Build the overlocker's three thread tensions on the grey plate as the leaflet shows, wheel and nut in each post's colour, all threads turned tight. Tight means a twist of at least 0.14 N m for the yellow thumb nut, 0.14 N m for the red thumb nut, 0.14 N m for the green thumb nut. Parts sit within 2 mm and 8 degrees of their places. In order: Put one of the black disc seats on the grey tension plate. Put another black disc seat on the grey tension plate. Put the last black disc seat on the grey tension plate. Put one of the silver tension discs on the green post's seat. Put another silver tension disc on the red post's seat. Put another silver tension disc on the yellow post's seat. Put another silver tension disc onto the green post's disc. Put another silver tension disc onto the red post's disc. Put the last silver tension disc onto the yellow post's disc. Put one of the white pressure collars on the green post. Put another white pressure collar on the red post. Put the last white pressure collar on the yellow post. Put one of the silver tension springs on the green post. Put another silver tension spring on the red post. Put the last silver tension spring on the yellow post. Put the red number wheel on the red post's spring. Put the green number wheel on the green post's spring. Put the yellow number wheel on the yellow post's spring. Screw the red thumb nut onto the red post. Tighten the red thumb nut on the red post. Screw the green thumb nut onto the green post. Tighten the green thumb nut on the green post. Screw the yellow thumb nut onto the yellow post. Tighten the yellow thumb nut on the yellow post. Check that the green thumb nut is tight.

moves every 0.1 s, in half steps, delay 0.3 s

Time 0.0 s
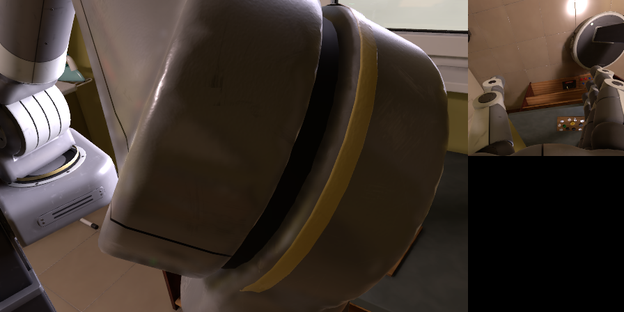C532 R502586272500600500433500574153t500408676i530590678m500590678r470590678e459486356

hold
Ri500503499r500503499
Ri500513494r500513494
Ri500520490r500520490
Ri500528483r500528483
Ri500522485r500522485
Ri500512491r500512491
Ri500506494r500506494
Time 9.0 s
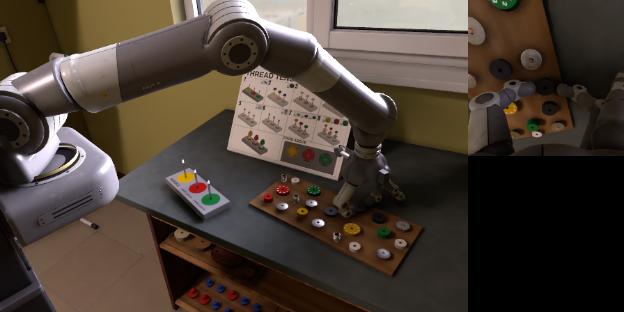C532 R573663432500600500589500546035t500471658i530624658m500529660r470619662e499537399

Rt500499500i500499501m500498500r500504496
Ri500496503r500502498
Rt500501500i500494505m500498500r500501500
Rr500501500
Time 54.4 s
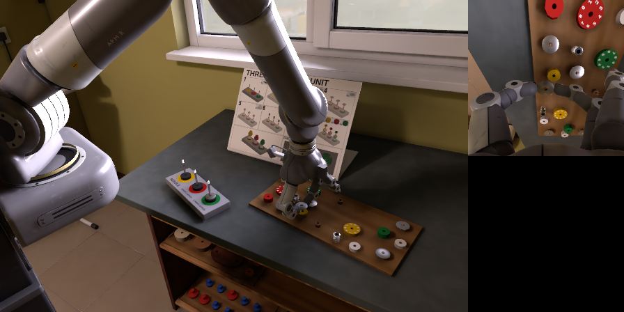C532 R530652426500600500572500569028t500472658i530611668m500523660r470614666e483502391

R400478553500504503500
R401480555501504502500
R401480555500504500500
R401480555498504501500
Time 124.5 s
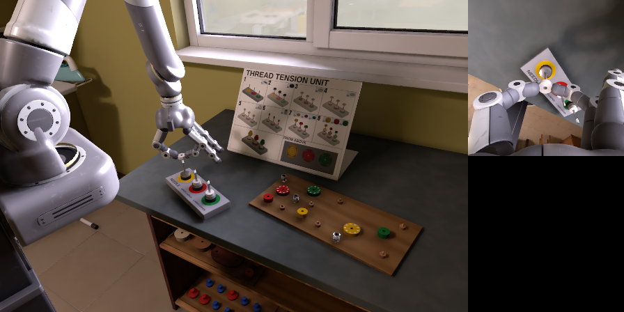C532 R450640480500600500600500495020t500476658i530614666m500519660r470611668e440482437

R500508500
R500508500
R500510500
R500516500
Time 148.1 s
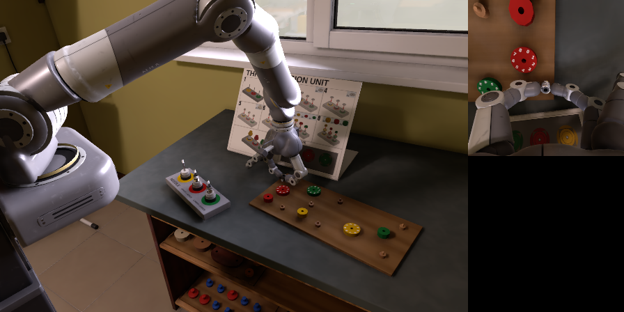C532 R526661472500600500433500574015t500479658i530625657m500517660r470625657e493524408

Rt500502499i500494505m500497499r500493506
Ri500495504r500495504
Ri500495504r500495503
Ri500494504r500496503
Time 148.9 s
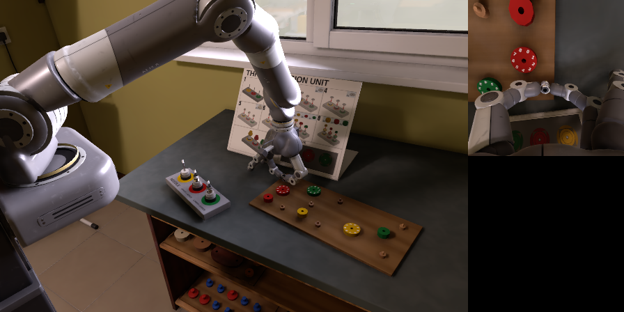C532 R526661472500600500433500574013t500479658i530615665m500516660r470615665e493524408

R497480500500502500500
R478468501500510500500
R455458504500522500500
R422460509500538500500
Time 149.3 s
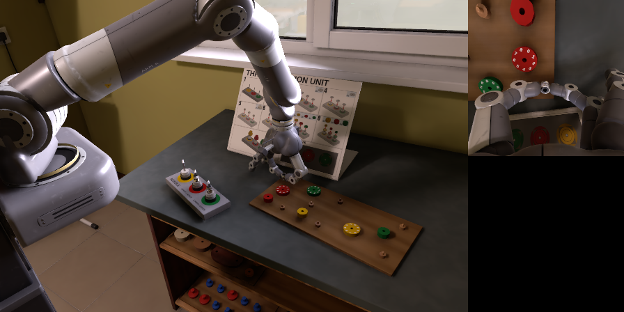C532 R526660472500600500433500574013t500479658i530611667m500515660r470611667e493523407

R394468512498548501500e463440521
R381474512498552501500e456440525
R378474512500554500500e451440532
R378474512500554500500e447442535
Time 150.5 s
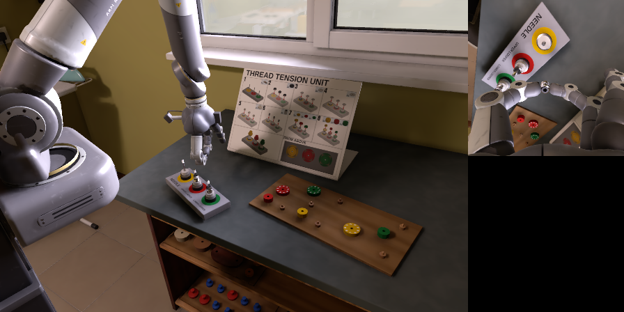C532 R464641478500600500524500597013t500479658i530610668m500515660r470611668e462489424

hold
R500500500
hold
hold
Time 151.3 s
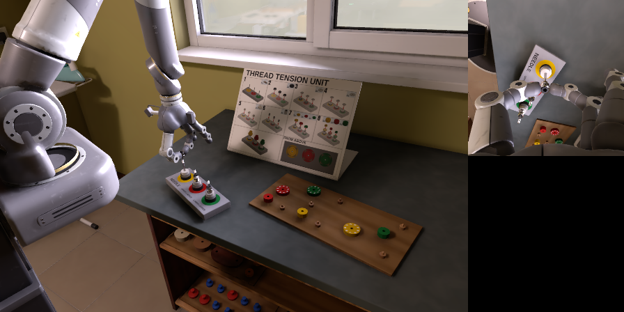C532 R450639480500600500546500589013t500479658i530610668m500515660r470611668e453485429

R500510500
R500514500
R499526498
R499536498
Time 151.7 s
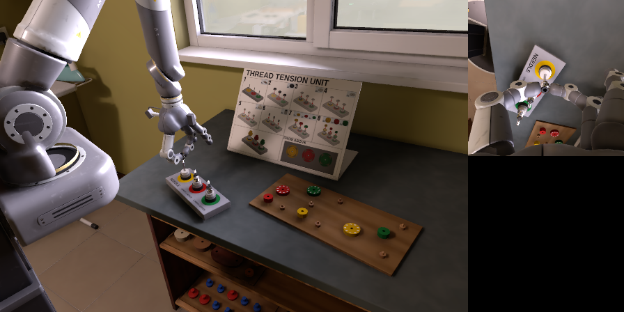C532 R450641480500600500546500589013t500479658i530610668m500515660r470611668e454486431

R500536500
R500530500m500498499
R502518499t500501500m500499500
R500506500t500499500m500501500
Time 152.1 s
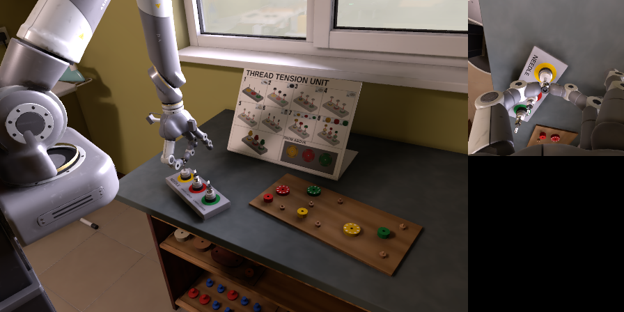C532 R450646480500600500546500589013t500479658i530610668m500515660r470611668e455489435

Rt500498500m500502500
Rt500496500m500504500
R500500500t500496500
Rt500498500i500504497m500504500r500504497
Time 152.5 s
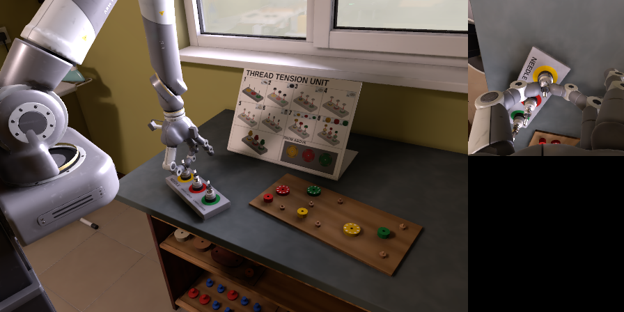C532 R450651480500600500546500589014t500479658i530610668m500516660r470611668e455492438

Ri500509494r500509494
R500494500t500501500i500511492r500510492
R502486499t500498500i500509493m500504500r500509493
R506468498t500489502i500506495m500512500r500506495
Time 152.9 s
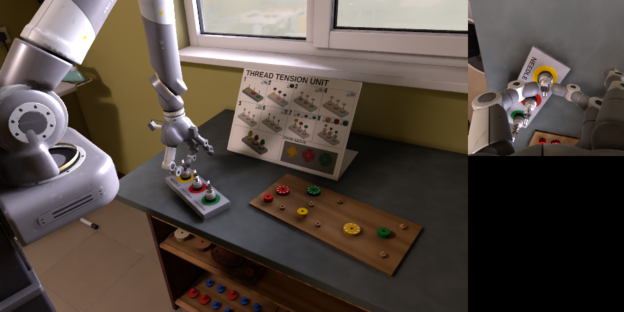C532 R450651480500600500546500589021t500476658i530611668m500520660r470611667e455492438

R514454495t500488502m500512500
R545456486500494500500t500490501i500502498r500501499
R578470477500486500500
R601494471498480501500
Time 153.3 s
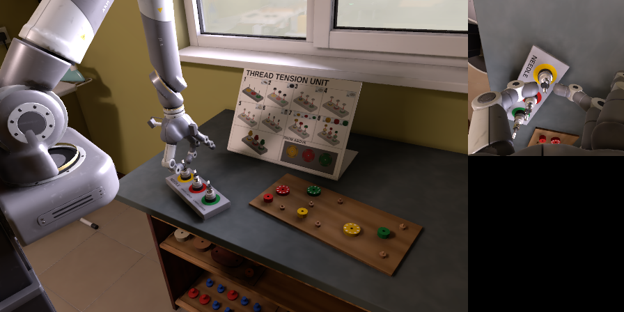C532 R450647480500600500546500589028t500473658i530622659m500525660r470623658e455490435

R609516468498476501500t500499499i500503497r500502498e567530449
R609526468500472500500i500505496
R609526468502472499500
R607526466500472500500i500503497r500503497
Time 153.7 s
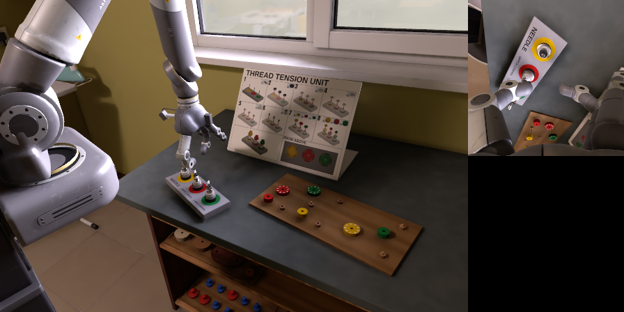C532 R465641475500600500538500593046t500464659i530621660m500534660r470623659e461487424

R606526468500472500500
R609526468500472500500
R607524469500472497500
R606524470500470497500
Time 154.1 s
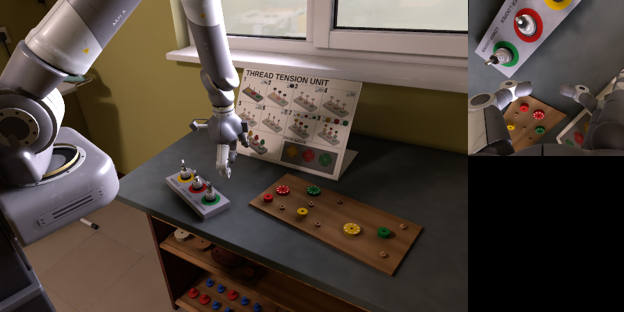C532 R489646468499600500517500599047t500464658i530625657m500534660r470623659e475496413

R597524472500472497500
R573524477500478500500e532544473
R546524485500484500500e522536483
R522514493500492497500e511518494
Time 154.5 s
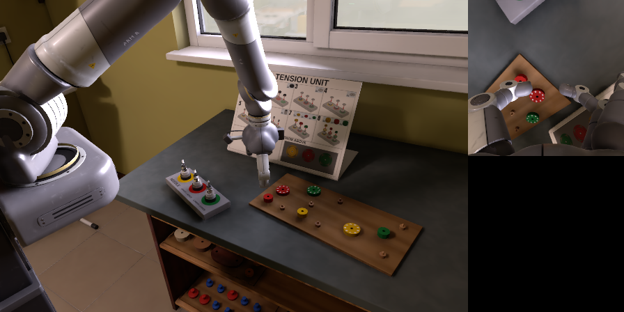C532 R513652461499600500495500600047t500464658i530625657m500534660r470622659e485507404

hold
R500498500
hold
R500502500
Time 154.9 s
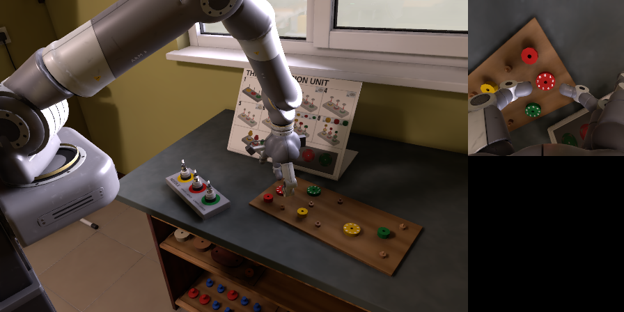C532 R524657457499600500483500598047t500464658i530625657m500534660r470622659e490515400

R498510501
R498518501
R500524500
R500526500
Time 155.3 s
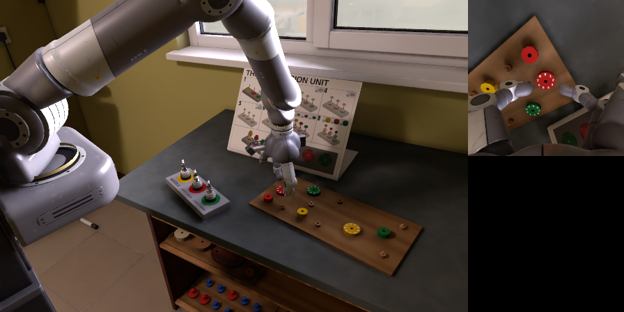C532 R524657457500600500483500598047t500464658i530625657m500534660r470622659e490514400

R500520500
R500512500
R499506498
hold
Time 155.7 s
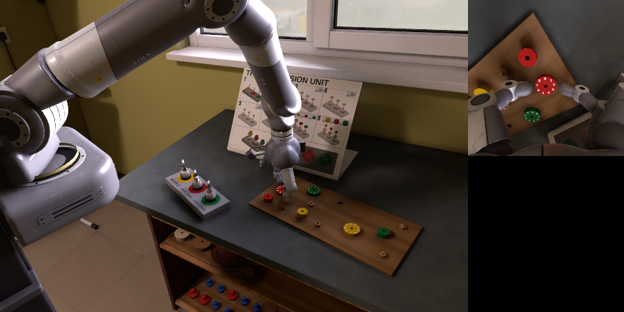C532 R524662457500600500483500599047t500464658i530625657m500534660r470622659e492517401

hold
Rt500503501m500497501r500503498
Rt500504501m500496501
Rt500504500
Rt500506500m500495500
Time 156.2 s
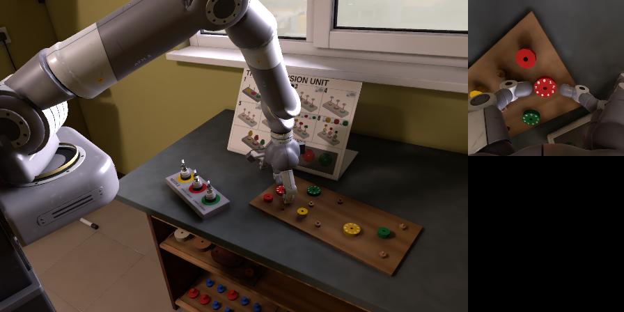C532 R524663457500600500483500598046t500464658i530625657m500533659r470622659e492518402

R500506500m500495500
Rt500505500
Rt500500499i500499501m500499500r500499501
Ri500494505m500498499r500494505
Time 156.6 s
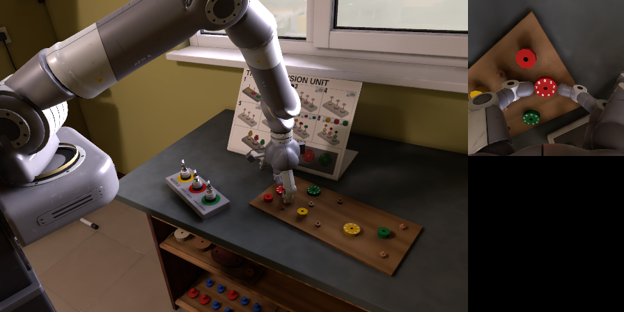C532 R524663457500600500483500598039t500467658i530625657m500530660r470624657e492518402

Rt500501499i500493506m500497499r500493506
Rt500501500i500493506r500492506
Ri500492506m500498500r500493505
Rr500493505
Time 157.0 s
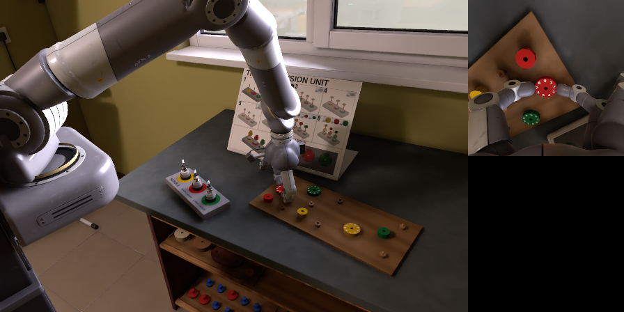C532 R524663458500600500483500598036t500469657i530624658m500528659r470623658e492518402

hold
Ri500497502
R500500497
R500496497
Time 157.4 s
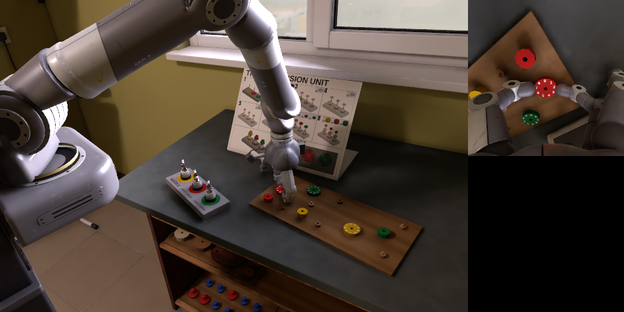C532 R524663458500600500483500598036t500469657i530614665m500528659r470614665e492518402

R500490497
R497478500500502500500t500502500i500499501r500499501
R488456501500512500500
R474438505500524500500
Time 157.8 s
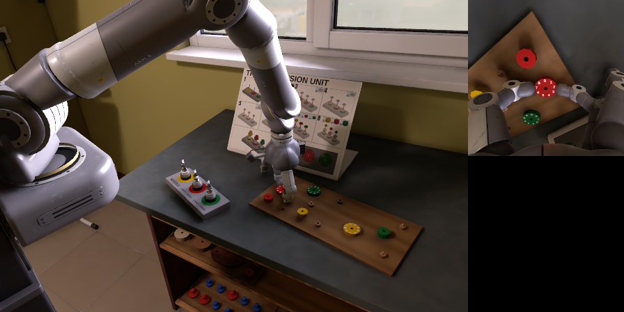C532 R524662457500600500483500598036t500469657i530612667m500528659r470611667e492518402

R436440508500540500500m500497500
R398452512500552500500
R380466513498556501500
R375474514500556503500e441440537
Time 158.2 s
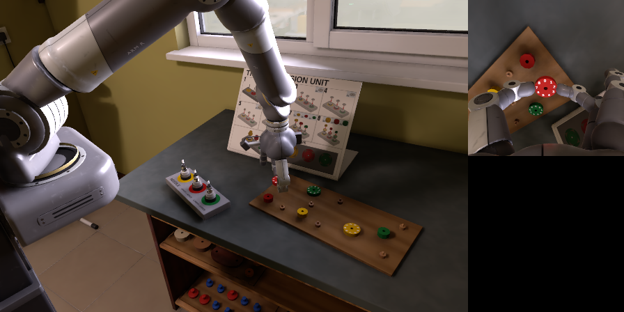C532 R520652458501600500496500600036t500469658i530611668m500528659r470610668e488510401

R374478512500556503500e439446539
R374478512498558501500e433448543
R375476514500558500500
R382478514501554502500
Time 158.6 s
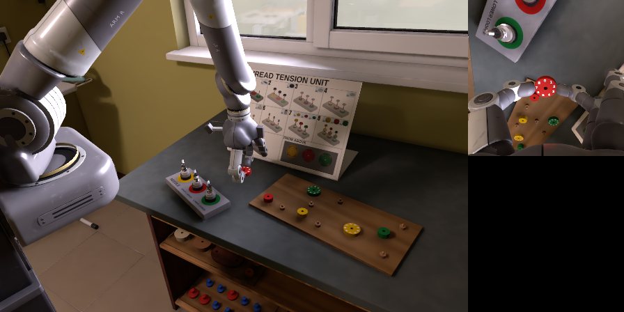C532 R493645461500600500538499593036t500469658i530611668m500528660r470610668e475495408

R404488510500544503500
R435498507498532501500
R465502504500518503500
hold
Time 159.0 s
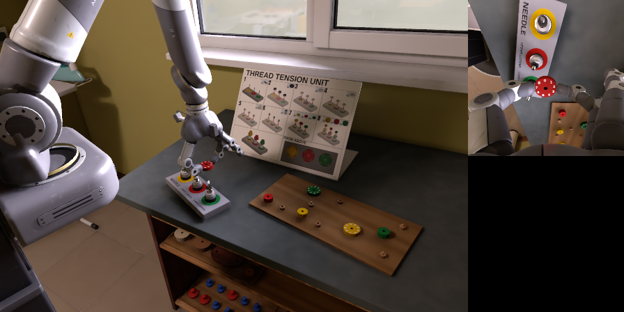C532 R467640464501600500572499569036t500469658i530611668m500528660r470610668e459484418

hold
hold
R500504500
R499506498
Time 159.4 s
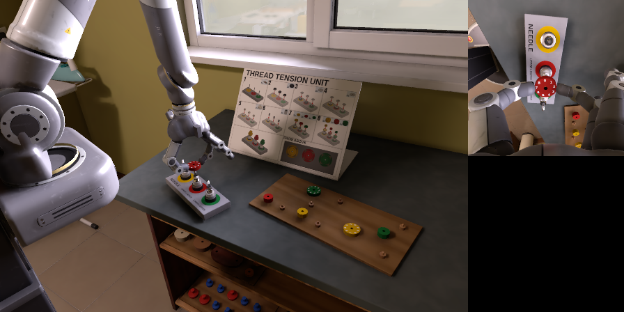C532 R461640465500600500580500560036t500469658i530611668m500528660r470610668e453482422

R500508500
R500508500
R500510500
R500514500
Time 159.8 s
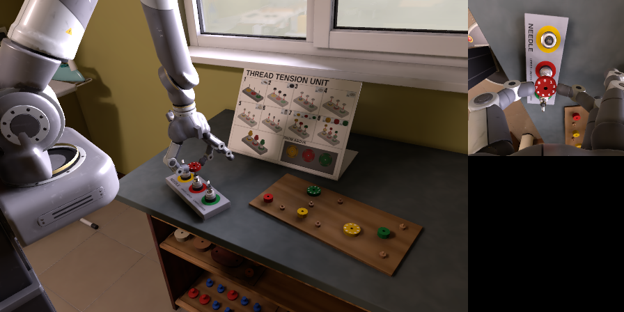C532 R461641464500600500579500561036t500469658i530611668m500528660r470610668e454482423

R500518500
R500522500
R500516500t500501500m500499500
Rt500499500m500501500
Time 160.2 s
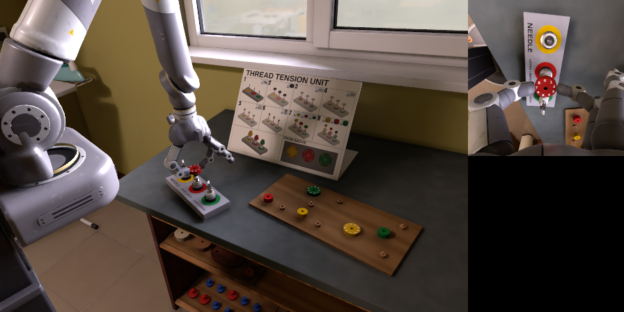C532 R460644465500600500579500561036t500469658i530611668m500528660r470610668e455484425

R500500500t500498500m500502500
R500500500t500496500m500504500
Rt500496500i500502499m500505500r500502499
Ri500507494r500508494
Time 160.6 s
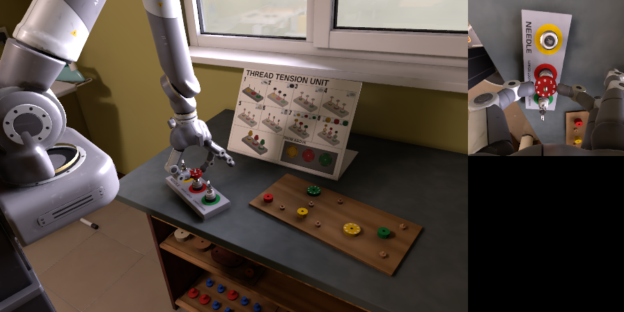C532 R461646465500600500579500561037t500468658i530611668m500529660r470610668e456486428

Ri500510492r500510492
Ri500510492r500510492
R500494500i500508494r500507494
R502486499r500505496
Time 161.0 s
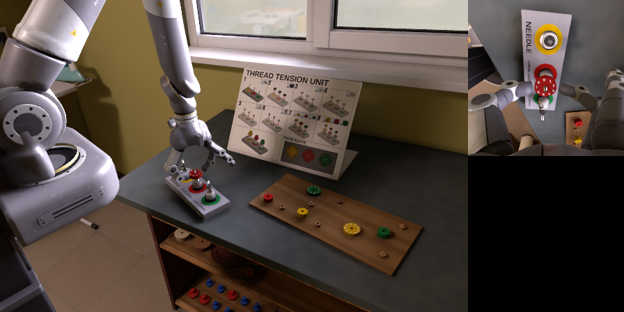C532 R461647465500600500579500561045t500465658i530614665m500533660r470615665e455486428

R510470497500504500500
R525458496500510500500i500500499
R564472495500516500500
R602498488500522500500i500501499
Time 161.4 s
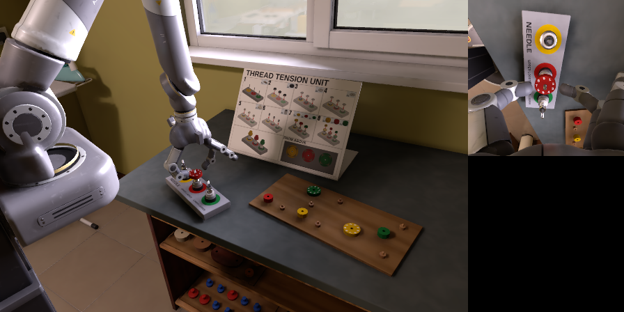C532 R461644464500600500580500561046t500464658i530624657m500534660r470624658e455485426

R619518485500524500500i500503497e561534471
R619524485500522500500i500503497
R619524485500522500500i500505496
R620524487499522498500i500503497
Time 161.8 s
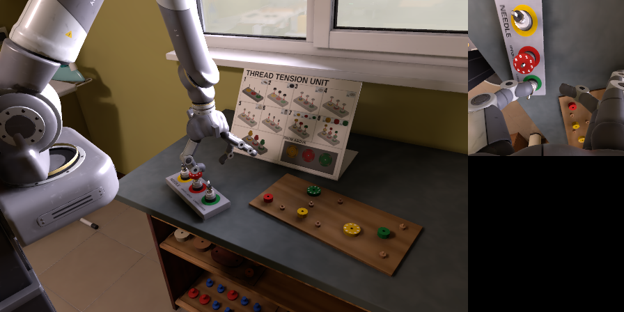C532 R477640463500600500587500549046t500464658i530621661m500534660r470625657e459484418

R620524487499522498500
R619524488502522499500i500504496
R618524486502524499500i500503497
R619524485500524497500
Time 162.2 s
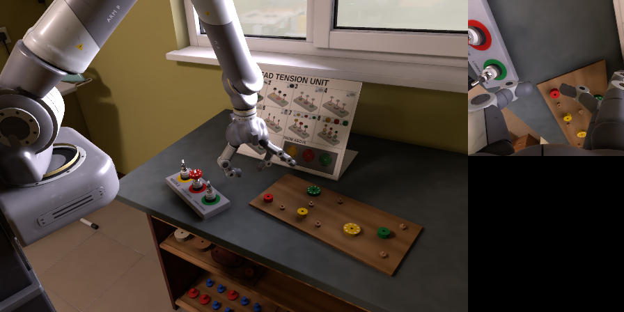C532 R504646459499600499594501534046t500464658i530621660m500534660r470625657e472494413

R618524486500522497500e544560489
R612524488500520497500i500503497e543564490
R586524491500518497500
R554524495500512497500i500503497
